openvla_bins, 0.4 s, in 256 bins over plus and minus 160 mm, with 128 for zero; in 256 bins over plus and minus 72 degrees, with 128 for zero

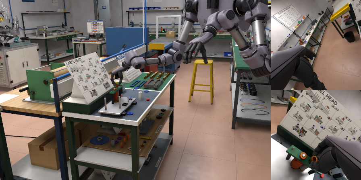R -127 -42 1730, -2 95 30, -94 -12 31, 16, tips 15 32 124, 22 64 125, 5 62 125, -12 43 56, -28 40 51. L 286 -136 1172, -1 100 10, 91 -3 42, 96, tips 15 12 123, 26 -105 124, 5 -106 125, -16 -106 122, -40 -102 103. Base. Camera 1424, -2 -95 -30

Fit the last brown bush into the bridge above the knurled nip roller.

128 130 129 128 125 127 4 128 128 128 128 128 128 128 128 128 128 128 128 128 128 128 128 128 128 128 128 128 255 128 128 128 128 128 128 128 128 128 128 128 128 128 128 128 128 128 128
